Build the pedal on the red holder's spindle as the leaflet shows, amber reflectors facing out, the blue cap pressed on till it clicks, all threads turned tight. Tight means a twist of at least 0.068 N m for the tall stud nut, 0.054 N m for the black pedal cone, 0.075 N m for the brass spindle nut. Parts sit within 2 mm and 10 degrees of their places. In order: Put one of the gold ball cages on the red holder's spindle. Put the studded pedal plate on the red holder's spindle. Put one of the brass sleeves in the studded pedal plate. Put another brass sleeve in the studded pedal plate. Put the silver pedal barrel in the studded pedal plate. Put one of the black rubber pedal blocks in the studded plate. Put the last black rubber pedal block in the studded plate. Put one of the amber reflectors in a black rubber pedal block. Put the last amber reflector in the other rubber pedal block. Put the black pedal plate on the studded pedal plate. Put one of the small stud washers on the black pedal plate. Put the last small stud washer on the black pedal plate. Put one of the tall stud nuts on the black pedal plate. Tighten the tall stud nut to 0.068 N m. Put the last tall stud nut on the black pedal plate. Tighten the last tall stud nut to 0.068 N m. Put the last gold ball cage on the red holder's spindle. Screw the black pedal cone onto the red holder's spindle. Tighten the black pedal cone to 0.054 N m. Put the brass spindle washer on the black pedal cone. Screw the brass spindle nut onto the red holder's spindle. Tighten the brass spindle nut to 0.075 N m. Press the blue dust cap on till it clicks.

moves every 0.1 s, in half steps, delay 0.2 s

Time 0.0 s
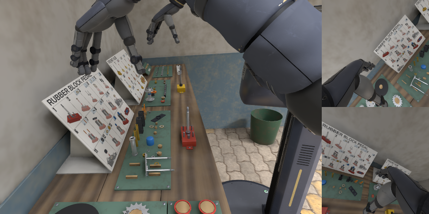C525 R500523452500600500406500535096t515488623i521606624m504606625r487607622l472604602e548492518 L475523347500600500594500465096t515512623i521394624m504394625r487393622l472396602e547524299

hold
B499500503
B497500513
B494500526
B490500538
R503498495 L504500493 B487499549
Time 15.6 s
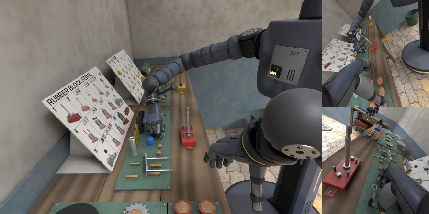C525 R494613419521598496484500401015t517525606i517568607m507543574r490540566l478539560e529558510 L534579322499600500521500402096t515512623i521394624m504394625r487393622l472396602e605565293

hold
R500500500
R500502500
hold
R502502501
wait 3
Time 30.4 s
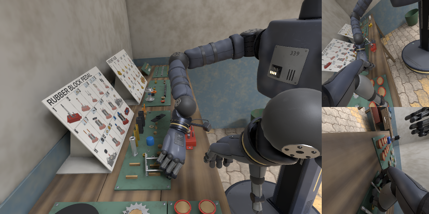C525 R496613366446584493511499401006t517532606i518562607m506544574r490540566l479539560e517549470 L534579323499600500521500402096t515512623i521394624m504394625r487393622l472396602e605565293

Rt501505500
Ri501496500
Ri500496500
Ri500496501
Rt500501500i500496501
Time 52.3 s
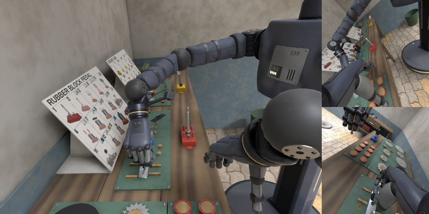C525 R486599363512599499495500400000t517538607i519556608m506544574r490540566l479539560e517543457 L534579322499600500521500402096t515512623i521394624m504394625r487393622l472396602e605565293

hold
R500500500
R500492500
R500480500
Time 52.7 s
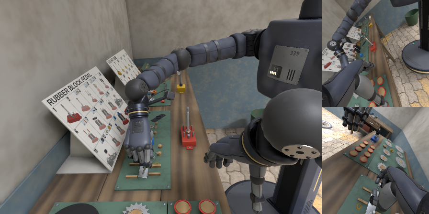C525 R486599363511599499495500400008t517531606i518563608m506544574r490540566l479539560e517543457 L534579322499600500521500402096t515512623i521394624m504394625r487393622l472396602e605565293

R500464500
R502452501
R502456504501500506500
R502470508501500513500
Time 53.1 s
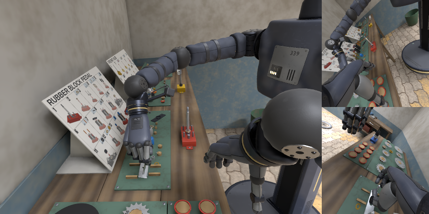C525 R486594363511599499495500400008t517531606i518563608m506544574r490540566l479539560e517540457 L534579322499600500521500402096t515512623i521394624m504394625r487393622l472396602e605565293

R504482512501498522500
R507486516501498529500e494464536 Le500500500
R508486517501498532500
R510486518501498532500
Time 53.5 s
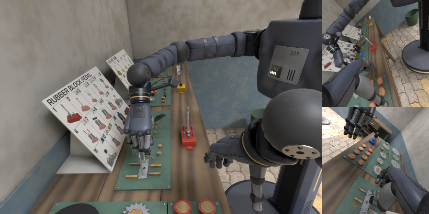C525 R486588365499600500495500400008t517531606i518563608m506544574r490540566l479539560e515533463 L534579322499600500521500402096t515512623i521394624m504394625r487393622l472396602e605565293

R508490517501498532500
R507490516500498531500
R506492513500498523500
R506494509500498514500
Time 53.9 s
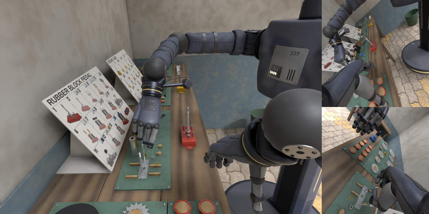C525 R487585369475597501497500400008t517531606i518563608m506544574r490540566l479539560e515526470 L534579322499600500521500402096t515512623i521394624m504394625r487393622l472396602e605565293

R502496504500500507500
hold
hold
hold
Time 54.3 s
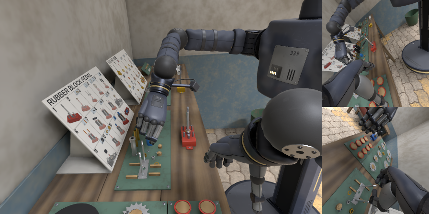C525 R487584370465594501497500400008t517531606i518563608m506544574r490540566l479539560e516524472 L534579322499600500521500402096t515512623i521394624m504394625r487393622l472396602e605565293

Rt501496506i499506507
Rt501483516i497520516
Rt502467517i497535515
Rt499466511i499534507
Rt498474502
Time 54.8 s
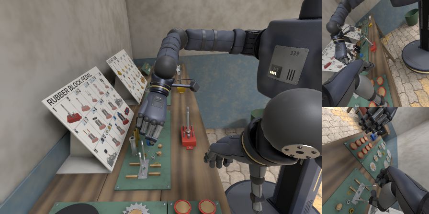C525 R487584370465594501497500400017t518526613i516571617m506544574r490540566l479539560e516524472 L534579322499600500521500402096t515512623i521394624m504394625r487393622l472396602e605565293

Rt497488499i501509499
Rt498494498
Ri500501500
Rt499504501i499494502
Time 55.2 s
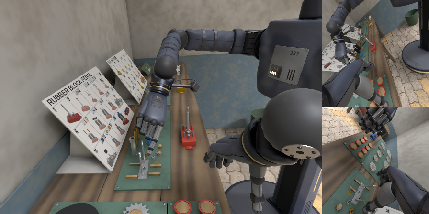C525 R487584370466594501497500400069t517490624i515605624m506544574r490540566l479539560e516524472 L534579322499600500521500402096t515512623i521394624m504394625r487393622l472396602e605565293

Rt499513502i499490502
Rt500508501i500489501
Ri500496500
Ri500497500
